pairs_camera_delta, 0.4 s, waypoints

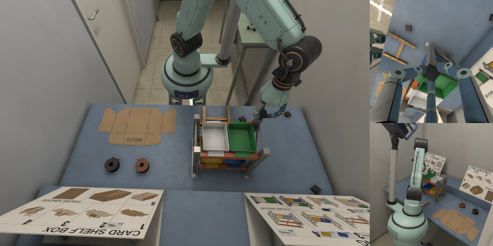R 296 -39 650, 2 53 85, -3 85 -53, 27, tips 0 -19 145, 19 11 146, -21 12 146. Base. Camera 842, -2 -52 -86

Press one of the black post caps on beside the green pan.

position x=-2 y=+2 z=+1 rotation rx=-0.1 ry=+0.0 rz=+0.1 grip=-14 thumb thumb_x=+0 thumb_y=+14 thumb_z=-7 index index_x=-24 index_y=-11 index_z=-13 middle middle_x=+24 middle_y=-10 middle_z=-12
